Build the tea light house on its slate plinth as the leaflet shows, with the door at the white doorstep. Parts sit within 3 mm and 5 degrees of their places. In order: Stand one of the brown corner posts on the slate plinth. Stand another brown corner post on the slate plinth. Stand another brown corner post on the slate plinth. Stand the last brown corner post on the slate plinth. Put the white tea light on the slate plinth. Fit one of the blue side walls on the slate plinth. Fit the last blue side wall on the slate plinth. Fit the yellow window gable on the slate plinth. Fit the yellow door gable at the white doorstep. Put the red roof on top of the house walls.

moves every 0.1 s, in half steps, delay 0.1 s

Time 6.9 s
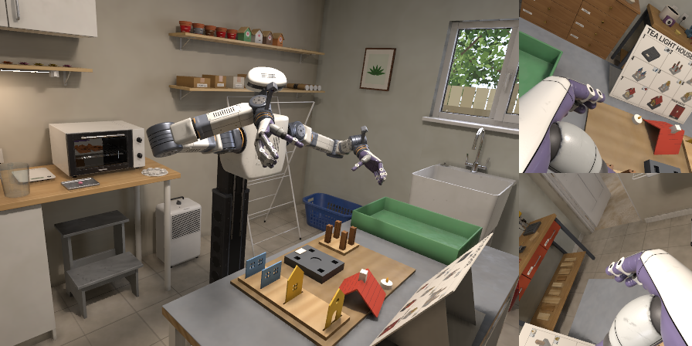C516 R523549481574542447436518426096t515488623i521606624m504606625r487607622l472604602e429556518 L619592591454544423411483543096t515512623i521394624m504394625r487393622l472396602e614595717

hold
R500498500 L500496500
R500490500e500488500 L500488500e500488500
R500476500e500476500 L500476500e500476500
R500464500e500462500 L500464500e498462501
R500454500e500454500 L500454500e500454500
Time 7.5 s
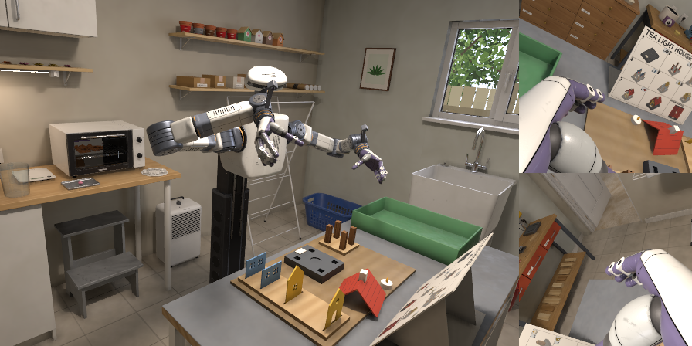C516 R523546481574542447436518426096t515488623i521606624m504606625r487607622l472604602e429552518 L620589591454544423411483543096t515512623i521394624m504394625r487393622l472396602e614591717

R500444500e502448499 L500444500e502448499
R500436500e504446498 L500438500e503448496
R500442500e502446499 L500444500e502448499
R500446500e500448500 L500446500e502450499
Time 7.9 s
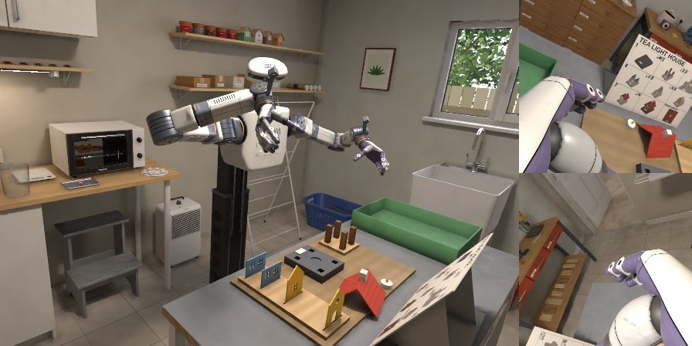C516 R523536481574542447436518425096t515488623i521606624m504606625r487607622l472604602e429542518 L620579591454544423411483543096t515512623i521394624m504394625r487393622l472396602e614581717

R500452500e500452500 L500452500e500452500
R500452500e500454500 L500450500e500452500
R500452500e500452500 L500452500e500452500
R500452500e500452500 L500454500e500452500
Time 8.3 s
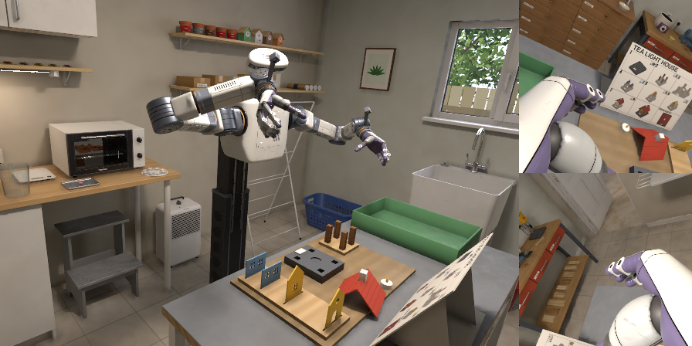C516 R523527481574542447436518426096t515488623i521606624m504606625r487607622l472604602e429533518 L619569591454544423411483543096t515512623i521394624m504394625r487393622l472396602e614572717

R500456500e500454500 L500456500e498454501
R500452500e500452500 L500452500e500452500
R500454500e498452501 L500454500e500452500
R500452500e500454500 L500454500e500454500
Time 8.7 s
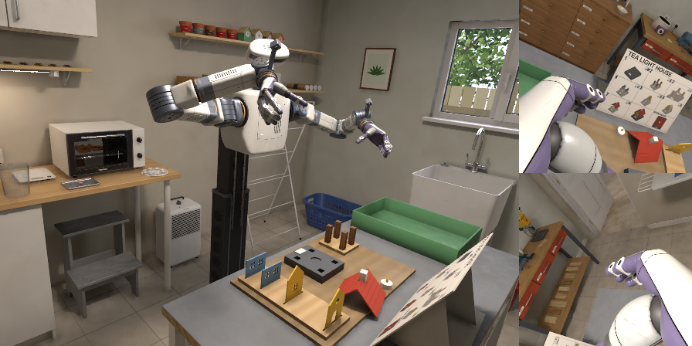C516 R523518481574542447436518426096t515488623i521606624m504606625r487607622l472604602e429524518 L619560591454544423411483543096t515512623i521394624m504394625r487393622l472396602e614563717

R500456500e500456500 L500456500e500454500
R500454500e500454500 L500454500e500454500
R500456500e500454500 L500454500e500454500
R500454500e500454500 L500454500e500454500
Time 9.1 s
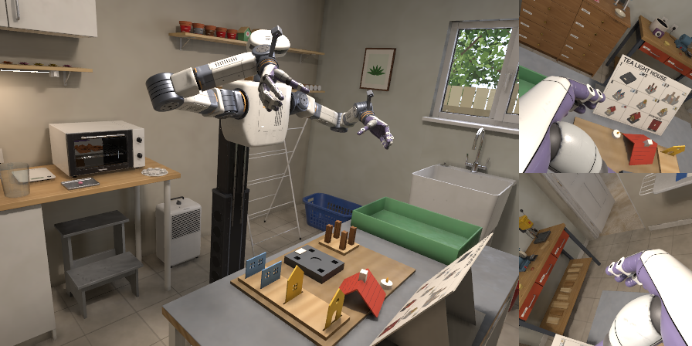C516 R523509481574542447436518426096t515488623i521606624m504606625r487607622l472604602e429516518 L620552591454544423411483543096t515512623i521394624m504394625r487393622l472396602e614555717

R500456500e500456500 L500456500e500456500
R500460500e498458501 L500462500e498458501
R500470500e496460502 L500468500e497460504
R500482500e496474502 L500482500e495474504
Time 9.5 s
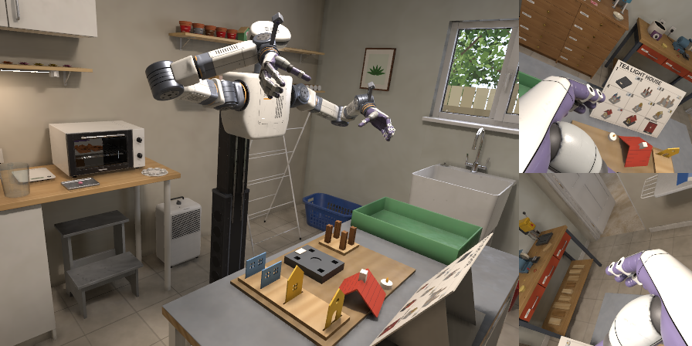C516 R523501481574542447436518425096t515488623i521606624m504606625r487607622l472604602e429508518 L620544591454544423411483543096t515512623i521394624m504394625r487393622l472396602e614547717

Le498488501
hold
hold
hold
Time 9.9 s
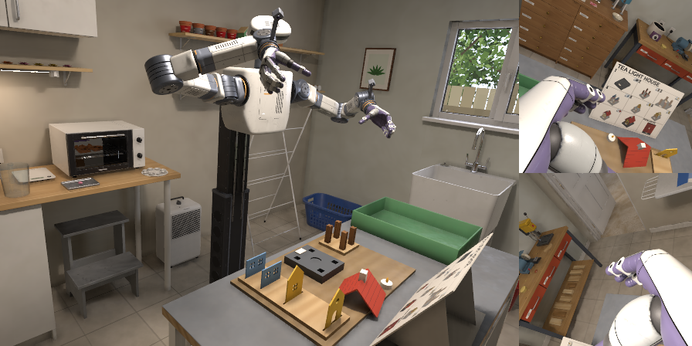C516 R523500481574542447436518426096t515488623i521606624m504606625r487607622l472604602e429506518 L619543591454544423411483543096t515512623i521394624m504394625r487393622l472396602e614545717

hold
hold
B500493494
B500482483
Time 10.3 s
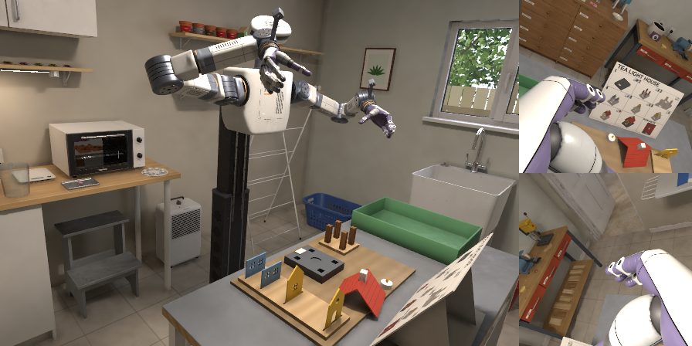C516 R522499481573542446435518426096t515488623i521606624m504606625r487607622l472604602e428506518 L619543591454544423412483543096t515512623i521394624m504394625r487393622l472396602e613545716

B500468471
B501456460
B502446451
B504439443
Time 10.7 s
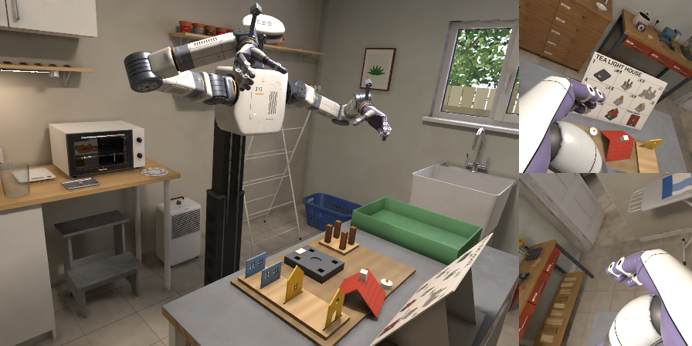C516 R494499468567542439428518433096t515488623i521606624m504606625r487607622l472604602e403506514 L601543567446544428417483553096t515512623i521394624m504394625r487393622l472396602e609545692

B507436439
B510435438
B513437439
B514442442
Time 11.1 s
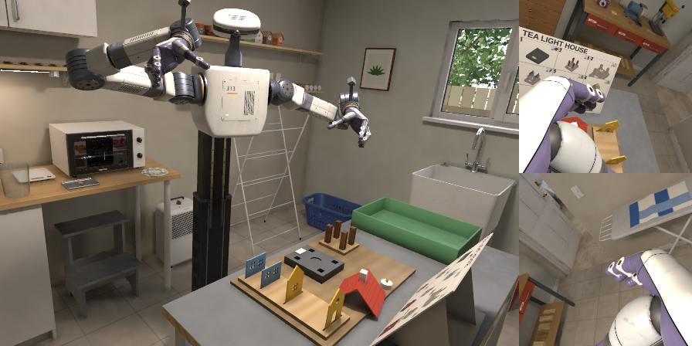C516 R444500449556542428418518446096t515488623i521606624m504606625r487607622l472604602e364506511 L568543527434544439427483566096t515512623i521394624m504394625r487393622l472396602e598545650

B514450448
B514459457
B512469467
B508481479
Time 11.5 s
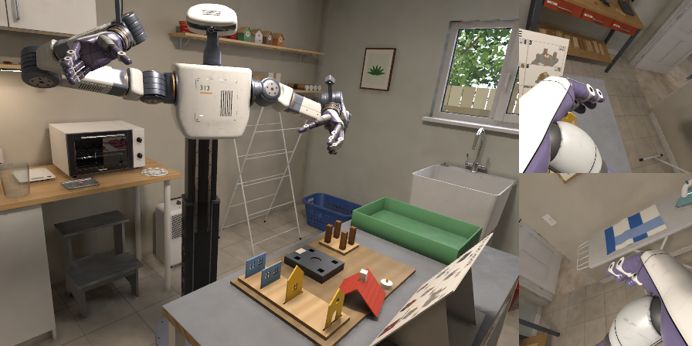C516 R408500439546542422411519458096t515488623i521606624m504606625r487607622l472604602e338506511 L541543501427545448436483575096t515512623i521394624m504394625r487393622l472396602e588545619

B504492491
hold
hold
hold
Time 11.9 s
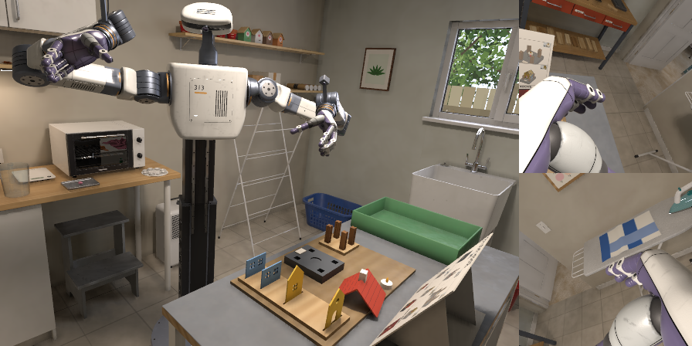C516 R406500439545542421411518459096t515488623i521606624m504606625r487607622l472604602e335506512 L540543499426544449437483576096t515512623i521394624m504394625r487393622l472396602e586545616

hold
hold
hold
hold
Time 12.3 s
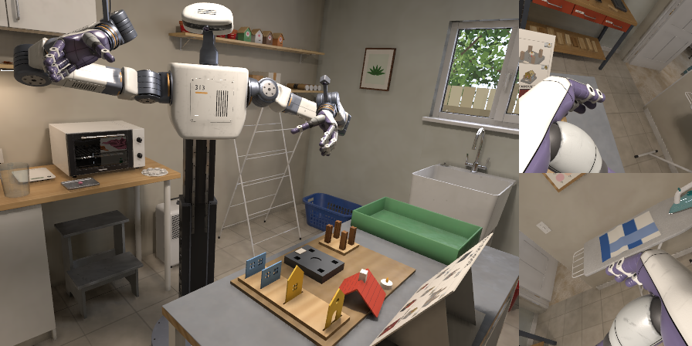C516 R405500439545542421411518459096t515488623i521606624m504606625r487607622l472604602e335506512 L539543498426545449437483576096t515512623i521394624m504394625r487393622l472396602e586545616

hold
hold
hold
hold
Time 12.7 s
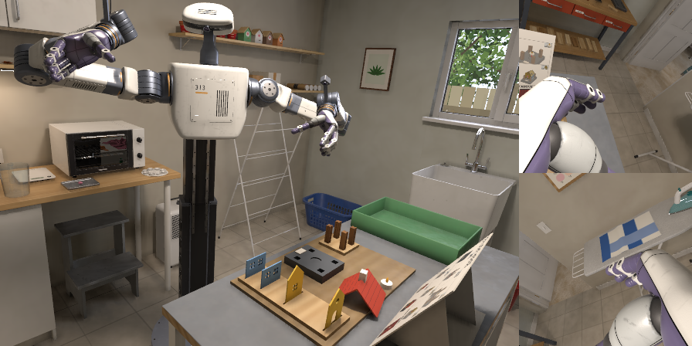C516 R406499439545542421411518459096t515488623i521606624m504606625r487607622l472604602e335506512 L539543499426544449437483576096t515512623i521394624m504394625r487393622l472396602e586545616

hold
Li501500500r500508501l500501501
Li502500500m501500500r500538496l502520507
Lm502500500r502562471l505552498
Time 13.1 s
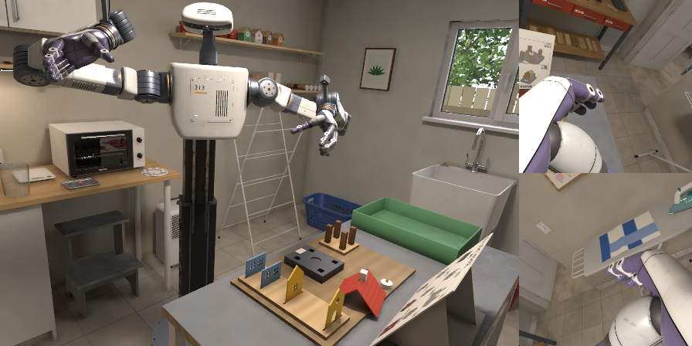C516 R405500439545542421411518459096t515488623i521606624m504606625r487607622l472604602e335506511 L539543498426544449437483576096t515512623i522395624m504394625r487409622l472402605e586545616

Li502500500r503551451l507561471
Lr503523453l505538452
Ll502511465
Ll500499484
